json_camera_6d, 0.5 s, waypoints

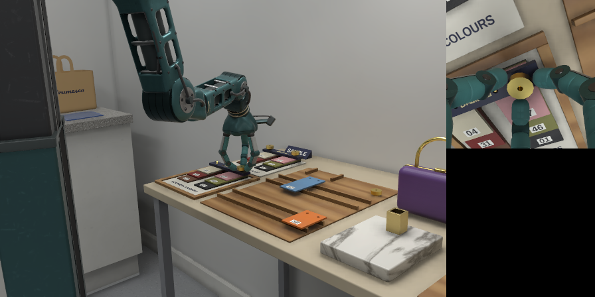R 52 47 1242, 4 97 24, -28 24 -93, 29, tips 0 -23 152, 19 11 152, -19 11 152. Base. Camera 1193, -4 -97 -24
{"arm": {"position": [0.052, 0.047, 1.242], "rotation": [0.960, 0.028, -0.278, -0.276, 0.244, -0.930], "gripper": 0.029, "thumb": [0.000, -0.023, 0.152], "index": [0.019, 0.011, 0.152], "middle": [-0.019, 0.011, 0.152]}, "base": [0.000, 0.000, 0.000]}

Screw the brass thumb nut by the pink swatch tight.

{"arm": {"position": [0.052, 0.045, 1.241], "rotation": [0.767, -0.182, 0.615, 0.640, 0.157, -0.752], "gripper": 0.033, "thumb": [0.000, -0.025, 0.152], "index": [0.021, 0.012, 0.152], "middle": [-0.021, 0.012, 0.153]}, "base": [0.000, 0.000, 0.000]}
